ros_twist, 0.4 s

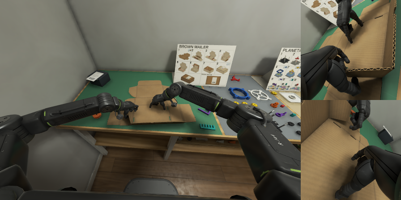R 538 -25 12, 2 2 -100, 16 99 2, 58, tips 12 -11 103, 13 83 105, 5 37 63, -8 34 56, -17 33 50. L 472 124 27, -2 -7 -100, -76 65 -3, 25, tips 13 -13 91, 13 -65 92, 5 -37 62, -9 -33 56, -18 -32 50. Base. Head 2 47. Camera 126 2 527, 68 3 -73, 4 -100 0

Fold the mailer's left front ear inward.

right_twist: {linear: {x: 0.001, y: -0.001, z: -0.001}, angular: {x: 0.00, y: 0.00, z: 0.00}}
right_gripper: {position: 0.043}
right_thumb: {thumb_x: 0.000, thumb_y: 0.000, thumb_z: 0.000}
right_index: {index_x: 0.000, index_y: -0.004, index_z: 0.001}
right_middle: {middle_x: 0.000, middle_y: 0.000, middle_z: 0.000}
right_ring: {ring_x: 0.000, ring_y: 0.000, ring_z: 0.000}
right_little: {little_x: 0.000, little_y: 0.000, little_z: 0.000}
left_twist: {linear: {x: -0.025, y: -0.116, z: 0.009}, angular: {x: -0.28, y: 0.27, z: 0.00}}
left_gripper: {position: 0.025}
left_thumb: {thumb_x: 0.000, thumb_y: 0.000, thumb_z: 0.000}
left_index: {index_x: 0.000, index_y: 0.000, index_z: 0.000}
left_middle: {middle_x: 0.000, middle_y: 0.000, middle_z: 0.000}
left_ring: {ring_x: 0.000, ring_y: 0.000, ring_z: 0.000}
left_little: {little_x: 0.000, little_y: 0.000, little_z: 0.000}
cmd_vel: {linear: {x: 0.000, y: 0.000}, angular: {z: 0.000}}
head: {pan: 0.00, tilt: 0.00}
